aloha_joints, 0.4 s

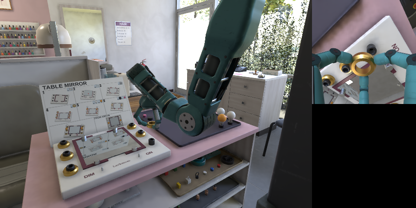R joints -16 11 109 -43 -108 -115, 437 27 104, 1 -1 -100, -38 92 -1, 43, tips 0 -32 138, 25 14 136, -25 14 136. Torso joints 790. Base. Camera -177 359 427, 82 -48 -30, -51 -86 -2
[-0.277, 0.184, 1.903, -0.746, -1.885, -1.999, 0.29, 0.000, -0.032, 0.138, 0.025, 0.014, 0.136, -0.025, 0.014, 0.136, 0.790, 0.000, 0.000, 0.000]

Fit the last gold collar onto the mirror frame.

[-0.321, 0.150, 1.905, -0.746, -1.902, -1.938, 0.19, 0.000, -0.026, 0.135, 0.020, 0.010, 0.133, -0.019, 0.010, 0.134, 0.790, 0.000, 0.000, 0.000]
